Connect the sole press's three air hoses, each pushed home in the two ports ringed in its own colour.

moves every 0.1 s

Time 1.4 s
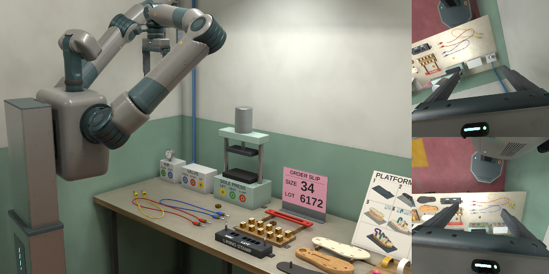C513 R455552709500600500441500581128e500502640 L461532833500600500441500581128e414500771

R499499499 L498500499
B499496495
B497486483
L500499496 B494472466
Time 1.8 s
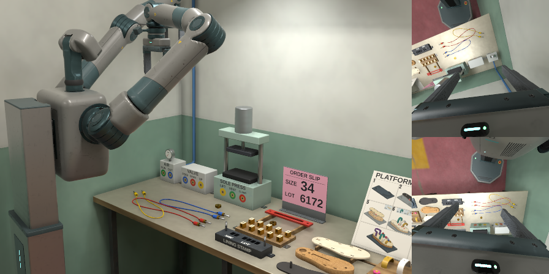C513 R456552706500600499444501583128e500502636 L467533830501600499444501583128e417499768

B491459451
B488449439
B486443432
B485442430
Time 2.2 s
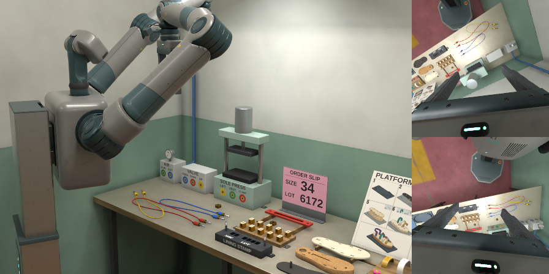C513 R470552672499600500457500590128e501502595 L499532792500600500457500590128e440499740

B486445433
R494499506 B487451440
B490461451
B493474466
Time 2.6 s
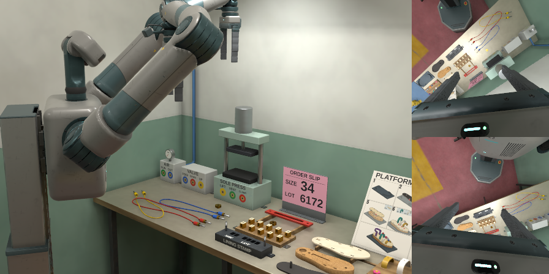C513 R475552634500600501474499596128e493501555 L525532748500600500474500596128e459500708

L498501505 B497488483
hold
hold
hold
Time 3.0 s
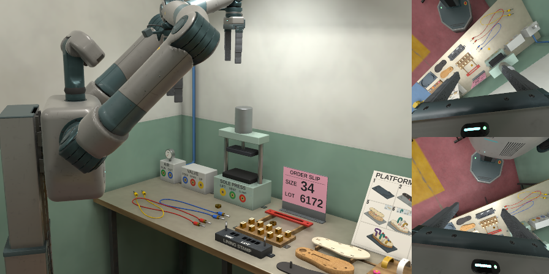C513 R475552632500600500477500597128e491502550 L529533744500600499476501597128e462500703

hold
hold
hold
hold
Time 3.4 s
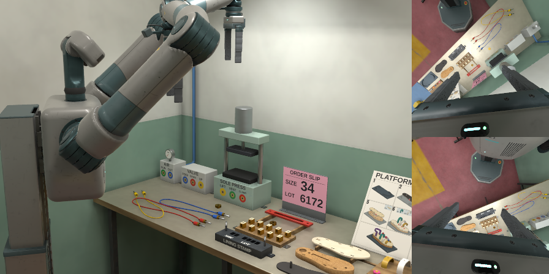C513 R476552629500600500477500597128e491502549 L529532741500600500477500597128e462500702

hold
hold
hold
hold
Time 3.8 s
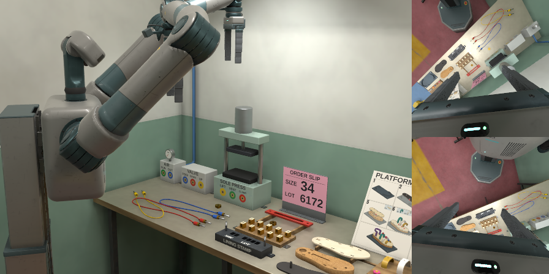C513 R476552630500600500477500597128e491502549 L529532742500600500477500597128e462500702

hold
L492508502500500500494
L484519507500501500488e498494479
L473533513500503501500e499493465
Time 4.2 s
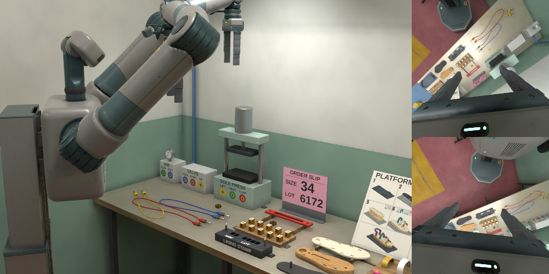C513 R476552630500600500477500597128e491502549 L527535743500600499477501597116e461498700

L465542518500505501493e503498460
L459548521500509502500e503499465
L455551524500512503494e501499475
L453552525500514504500e499498485
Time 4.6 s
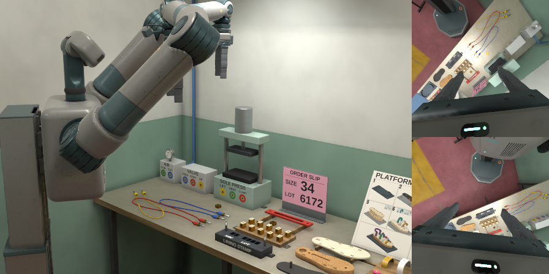C513 R476552630500600500477500597128e491502549 L515550750498600499486501599103e460497688

L453553526500515505494e498498493
L452553526500516505500e498498499
L453552525501517505494e498498503
L452552525501517505500e498498506
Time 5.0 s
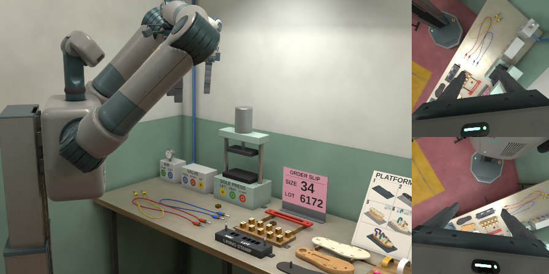C513 R476552630500600500477500597128e491502549 L503565757494600499501501600091e459495687

L452552525501517505494e498499510
L452552525501516505500e499500514
L452552525501516505493
L452552526501516505500
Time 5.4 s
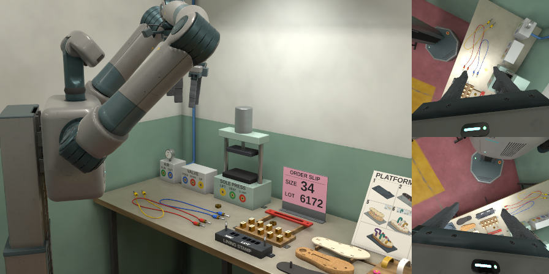C513 R476552630500600500477500597128e491502549 L487583766488599502521501598078e458494690

L452552526502517504494
L452551526502517504500e499502525
L452551525502517504494e498503528
L452551525502516505500e499504532
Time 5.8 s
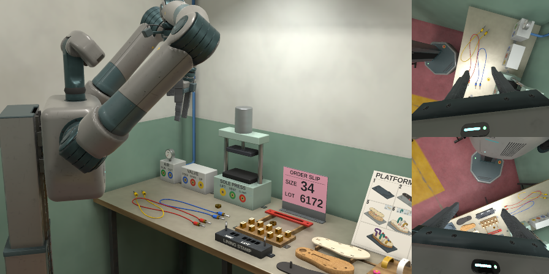C513 R476552630500600500477500597128e491502549 L473600774485599506538500592066e457494697

L453552525502516504494
L453552525503516504500
L454552525503517504494
L454552524503517504500
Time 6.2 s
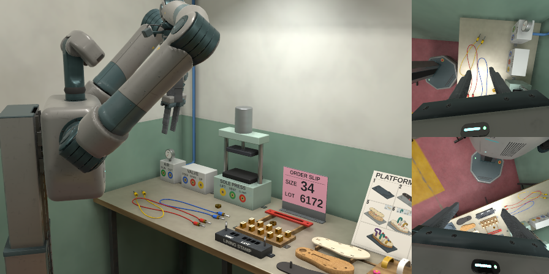C513 R476552630500600500477500597128e491502549 L459616782482598511554500584054e456496709

L454553524503517504494e496514545
L454553524503517504500e494516549
L455554524504517504493
L456554523504518503500
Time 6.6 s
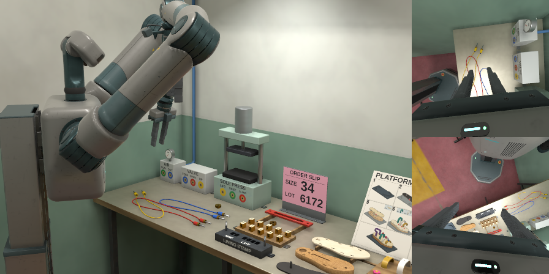C513 R475552630500600500477500597128e491502549 L445633790481597517568500573041e454500723

L457555522504518503494
L458556522504518503500
L460557521504518503494
L461558520504518503500
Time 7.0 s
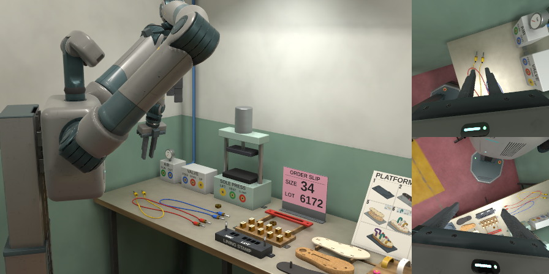C513 R475552630500600500477500597128e491502549 L432651797482595525581500559029e451509741

L463559519505519502500
L466561517505518502500
L468562515505516502500
L474562513504513501500
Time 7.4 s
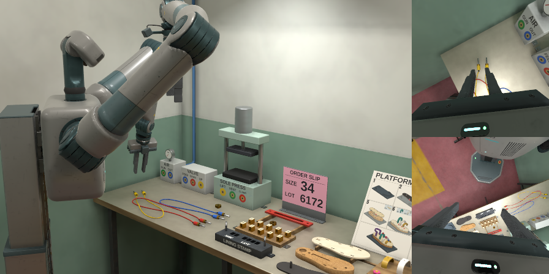C513 R475552630500600500477500597128e491502549 L422670803484593532590500543029e447524758

L479559511503509501500
L486552507
L490542503
L494527501
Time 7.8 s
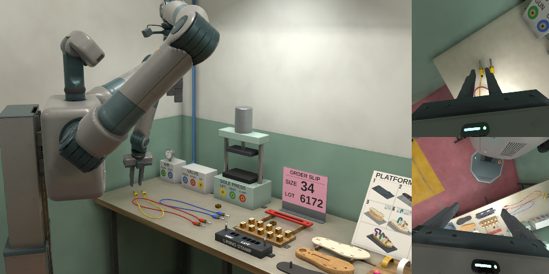C513 R476552630500600500477500597128e491502548 L418685806485593535593500537029e446541768

L497515500
L499506499
hold
hold
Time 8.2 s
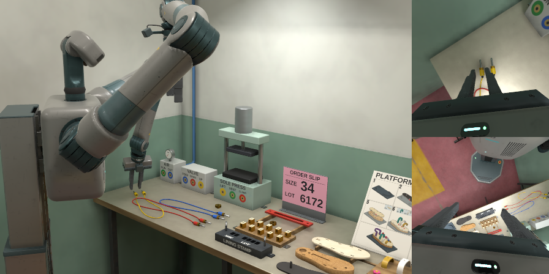C513 R475552630500600500477500597128e491502548 L417689806486593535593500537029e446545770

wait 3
L499498499
L499497498
hold
hold
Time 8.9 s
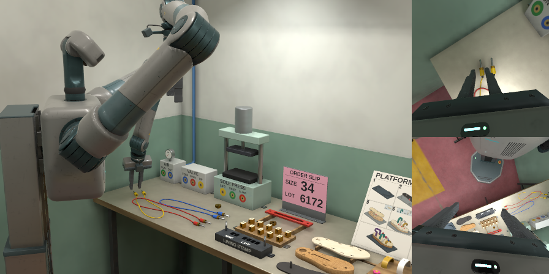C513 R475552630500600500477500597128e491502549 L417689806486593535593500537029e446545770

hold
hold
L500508500e506511500
L502517501e517524496
L502523501e527534491
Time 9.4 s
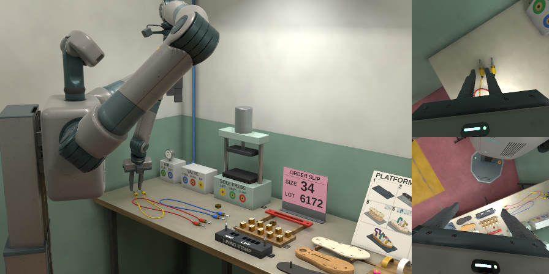C513 R475552630500600500477500597128e491502549 L417691806486593535593500537029e447547770

L502523500e531536487
L501517499e524528489
L500510498e515518493
Le508509496
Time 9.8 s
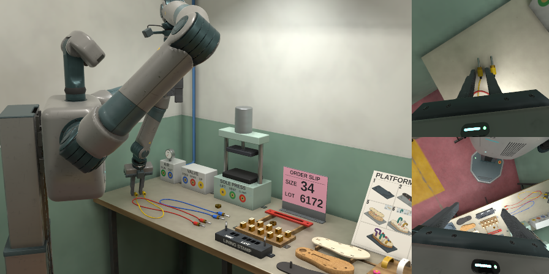C513 R476552630500600500477500597128e491502549 L418697806486593535593500537029e455556767

hold
hold
L499499499500500500471
hold
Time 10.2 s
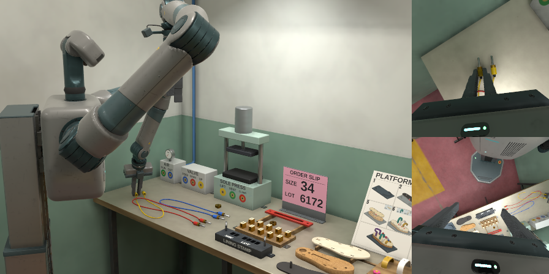C513 R475552630500600500477500597128e491502549 L418698806486593535593500537015e456557766

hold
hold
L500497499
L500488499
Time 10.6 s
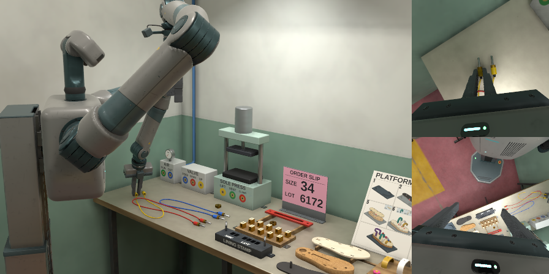C513 R475552630500600500477500597128e491502549 L418698806486593535593500537014e456557766

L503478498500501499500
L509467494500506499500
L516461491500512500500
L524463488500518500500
